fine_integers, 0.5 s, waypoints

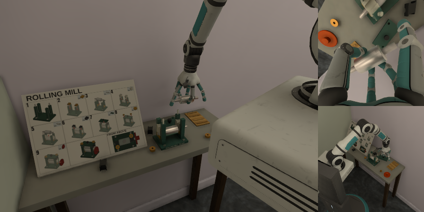R 615 -242 966, 9 -1 -100, 93 -36 9, 35, tips 0 -29 146, 90 -30 145, 13 21 145, -13 21 145, -89 -29 145. Base. Camera 45 405 1364, 68 -57 -46, -64 -77 0
61497,-24229,96557,25347,17425,1068,3547,0,-2853,14581,8988,-2965,14518,1266,2092,14500,-1271,2060,14531,-8945,-2927,14481,0,0,0

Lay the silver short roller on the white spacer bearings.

58284,-12825,98991,25528,18707,-109,2055,0,348,12480,8975,-2971,14525,1353,-437,13270,-1306,-582,13229,-8956,-2921,14474,-8,-15,1
